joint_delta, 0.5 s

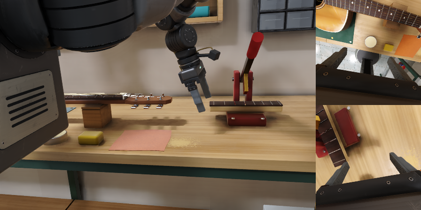R joints 107 29 -124 84 -80 4 61, 597 -375 94, 6 -32 -94, -98 14 -11, 110. L joints 146 4 -142 105 -32 44 -172, 496 113 272, 0 0 -100, 0 -100 0, 110. Torso joints 729. Camera -232 -399 310, 94 20 -26, 19 -98 -6

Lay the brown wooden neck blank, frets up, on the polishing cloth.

R436323375177504541236500 L512501472508525501497500
